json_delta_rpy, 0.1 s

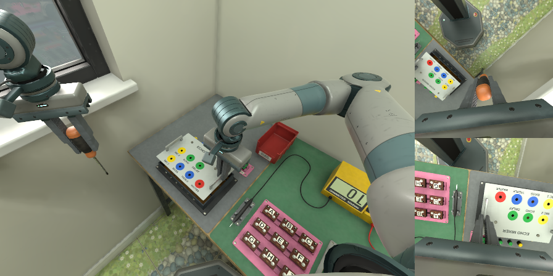R 420 -128 95, 1 1 -100, 82 57 1, 6. L 484 229 258, 0 0 -100, 0 100 0, 29. Base. Head -12 49. Camera 132 -16 629, 64 -14 -75, -21 -98 0

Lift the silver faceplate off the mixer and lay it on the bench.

{"right": {"position": {"x": 17.0, "y": -2.4, "z": 0.7}, "grip": 0.00}, "left": {"grip": 0.00}}
